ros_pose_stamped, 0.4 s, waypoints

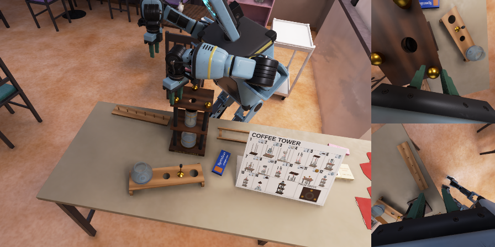R 446 -199 389, -1 -1 -100, -82 -58 1, 42. L 517 153 363, 1 0 -100, 96 28 0, 38. Base. Camera 881 766 993, -38 -55 -74, -85 52 5
right_pose: {position: {x: 0.4456, y: -0.1993, z: 0.3885}, orientation: {x: 0.888, y: -0.459, z: -0.003, w: 0.005}}
right_gripper: {position: 0.0420}
left_pose: {position: {x: 0.5171, y: 0.1531, z: 0.3627}, orientation: {x: 0.601, y: 0.800, z: 0.000, w: 0.003}}
left_gripper: {position: 0.0384}
base: {forward: 0.0000, left: 0.0000, turn_left: 0.000}

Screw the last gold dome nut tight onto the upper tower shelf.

right_pose: {position: {x: 0.4458, y: -0.1992, z: 0.3886}, orientation: {x: 0.888, y: -0.460, z: -0.003, w: 0.006}}
left_pose: {position: {x: 0.5169, y: 0.1530, z: 0.3629}, orientation: {x: 0.743, y: 0.669, z: 0.000, w: 0.003}}
left_gripper: {position: 0.0267}
base: {forward: 0.0001, left: -0.0001, turn_left: 0.000}
